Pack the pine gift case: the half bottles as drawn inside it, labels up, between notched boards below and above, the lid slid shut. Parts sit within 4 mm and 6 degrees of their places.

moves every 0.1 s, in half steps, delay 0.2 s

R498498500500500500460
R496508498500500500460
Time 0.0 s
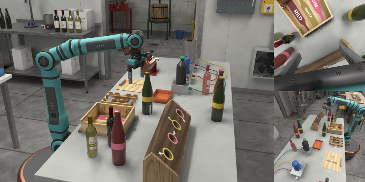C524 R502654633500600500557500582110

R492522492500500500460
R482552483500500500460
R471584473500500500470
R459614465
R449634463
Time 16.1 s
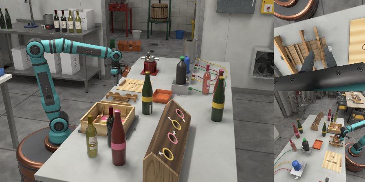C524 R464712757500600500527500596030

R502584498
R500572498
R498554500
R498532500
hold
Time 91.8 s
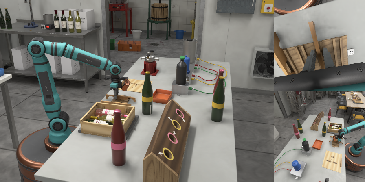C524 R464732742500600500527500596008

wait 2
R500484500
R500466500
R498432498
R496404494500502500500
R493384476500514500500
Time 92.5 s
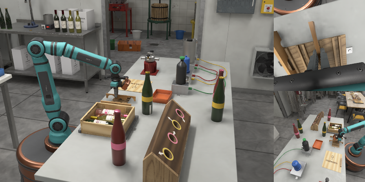C524 R464727742500600500527500596008

R489384454498530500500
R484400424498548502500
R481420400498560502500
R481446384500568502500
R481462376498570500500
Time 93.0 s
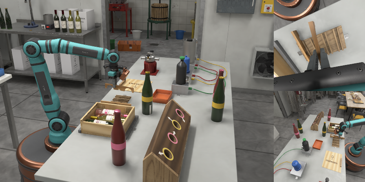C524 R462704730499600500550500587008

R478476373498570500500
R474482371496570500500
R470490371498570502500
R464494371498570502500
R458500369498570500500
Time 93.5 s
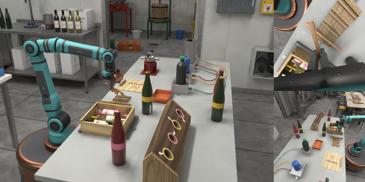C524 R457698703500600501587500549008

R450504369496570500500
R444508370496570500500
R440512376496568500500
R441524390498560500500
R447536409498550500500
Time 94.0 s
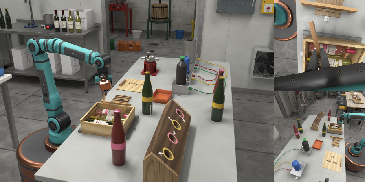C524 R447699674500600501600500497008

R462542441498532502500
R479540471498518502500
R492526490
hold
hold
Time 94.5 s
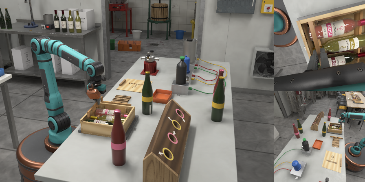C524 R440706662500600500596500473008

hold
R502508504
R502514504
R502520504
R500516502
R500514504
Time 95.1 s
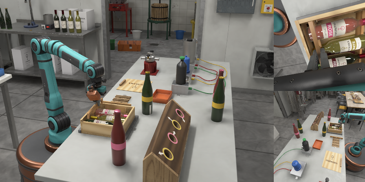C524 R440709662500600500596500473008

R500512506
R500510506
R500512504
R498516502
R498522502
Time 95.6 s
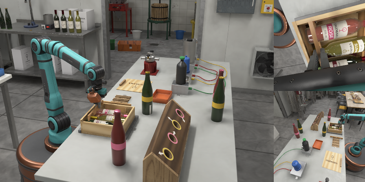C524 R440712662500600500596500473008

R498528502
R498534502
R498534502
R498528502
R498520500
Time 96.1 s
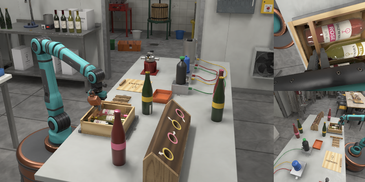C524 R440718663500600500596500473008

R498514500
hold
hold
R498498502
hold
